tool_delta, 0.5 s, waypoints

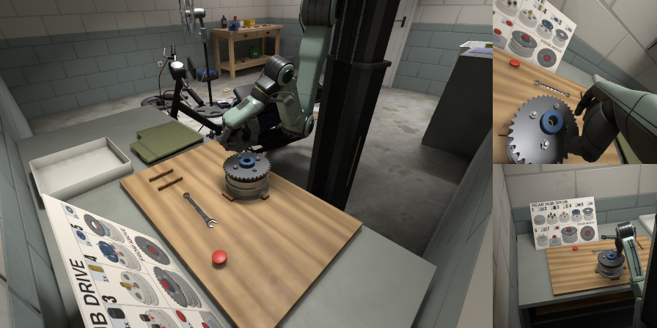R -30 391 654, -5 100 -2, -94 -6 -34, 11, tips 22 35 129, 24 78 131, 8 52 90, -13 49 79. Base. Camera 534, -1 56 83, 100 2 0

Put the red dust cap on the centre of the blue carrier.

R500500500500500500566t499454520i496547518m500500500r500500500
